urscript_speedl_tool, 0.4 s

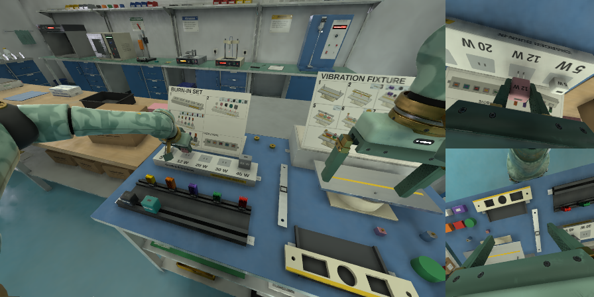R 257 217 172, 0 100 0, -96 0 28, 110. L -164 412 505, 13 87 48, -96 0 27, 35. Base. Camera 455, 0 63 77, 100 0 0

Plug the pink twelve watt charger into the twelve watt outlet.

speedl(in_tool([0.000, 0.000, 0.000, 0.00, 0.00, 0.00]), a=5) # right
rq_move(0) # right
speedl(in_tool([0.002, 0.000, 0.002, 0.02, -0.01, -0.01]), a=5) # left
rq_move(197) # left
set_base([0.000, 0.000, 0.000])
